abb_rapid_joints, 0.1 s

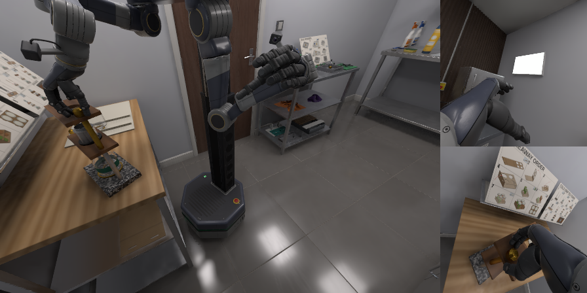R joints -11 105 -107 73 82 -104 130, 484 42 1178, 0 0 -100, 63 -77 0, 41, tips 15 17 124, 24 73 125, 6 73 125, -10 40 66, -21 39 59. L joints 89 11 20 113 101 -93 -10, 239 478 1280, 92 -28 -26, -38 -63 -67, 96, tips 15 12 123, 21 -106 124, 4 -106 125, -13 -107 122, -28 -104 102. Torso joints 744. Base. Camera 497 667 1385, -53 -58 -62, -71 70 -5
T_ROB_R: MoveAbsJ [-11.3,105.4,-106.9,73.3,81.8,-103.6,130.3], vmax, fine, tool0;
T_ROB_R: g_MoveTo 41.0;
T_ROB_R: Set_thumb [15.1,17.3,124.4];
T_ROB_R: Set_index [24.0,73.5,125.1];
T_ROB_R: Set_middle [6.5,73.2,125.1];
T_ROB_R: Set_ring [-9.9,40.1,65.6];
T_ROB_R: Set_little [-21.2,39.0,59.2];
T_ROB_L: MoveAbsJ [88.6,11.1,19.7,112.6,101.5,-92.8,-10.4], vmax, fine, tool0;
T_ROB_L: g_MoveTo 96.0;
T_ROB_L: Set_thumb [15.0,12.0,123.1];
T_ROB_L: Set_index [21.1,-105.7,124.2];
T_ROB_L: Set_middle [4.0,-106.2,125.3];
T_ROB_L: Set_ring [-12.5,-106.9,121.5];
T_ROB_L: Set_little [-28.1,-104.4,102.2];
Set_torso [744.4];
Set_base [0.0,0.0,0.0];

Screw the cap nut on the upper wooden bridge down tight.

T_ROB_R: MoveAbsJ [-10.9,105.4,-107.0,74.0,81.4,-102.9,129.6], vmax, fine, tool0;
T_ROB_R: g_MoveTo 48.9;
T_ROB_R: Set_thumb [12.7,12.5,124.3];
T_ROB_R: Set_index [23.8,74.5,126.0];
T_ROB_R: Set_middle [6.5,73.0,125.2];
T_ROB_R: Set_ring [-9.9,40.2,66.2];
T_ROB_R: Set_little [-20.6,38.7,58.6];
T_ROB_L: MoveAbsJ [88.4,11.0,19.6,112.9,101.3,-92.6,-10.4], vmax, fine, tool0;
Set_base [-0.1,0.1,0.0];
